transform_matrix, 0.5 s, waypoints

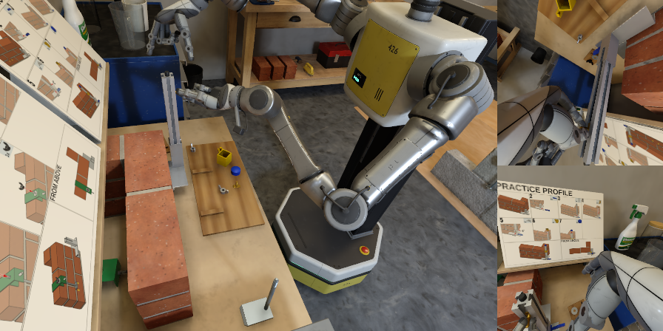R 709 -171 381, 18 40 -90, 83 -55 -8, 74, tips 9 -10 133, 17 112 134, 6 47 80, -11 44 71. L 696 -68 317, 93 -28 25, 6 76 64, 0, tips 17 -40 134, 18 -58 136, 7 -48 68, -11 -47 60. Base. Camera 774 637 732, -28 -66 -70, -95 31 9
right matrix: 0.521 0.834 0.181 0.709 0.735 -0.546 0.402 -0.171 0.434 -0.076 -0.898 0.381; gripper: 0.074; thumb: 0.009 -0.010 0.133; index: 0.017 0.112 0.134; middle: 0.006 0.047 0.080; ring: -0.011 0.044 0.071
left matrix: 0.372 0.062 0.926 0.696 0.579 0.764 -0.284 -0.068 -0.725 0.642 0.248 0.317; gripper: 0.000; thumb: 0.017 -0.040 0.134; index: 0.018 -0.058 0.136; middle: 0.007 -0.048 0.068; ring: -0.011 -0.047 0.060
base: 0.000 0.000 0.000

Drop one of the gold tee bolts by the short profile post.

right matrix: 0.521 0.834 0.180 0.709 0.735 -0.546 0.402 -0.171 0.434 -0.077 -0.898 0.382; thumb: 0.009 -0.011 0.133; index: 0.017 0.113 0.134
left matrix: 0.372 0.063 0.926 0.695 0.579 0.764 -0.284 -0.069 -0.726 0.642 0.248 0.181; thumb: 0.017 -0.052 0.130; index: 0.021 -0.044 0.130; ring: -0.011 -0.046 0.061
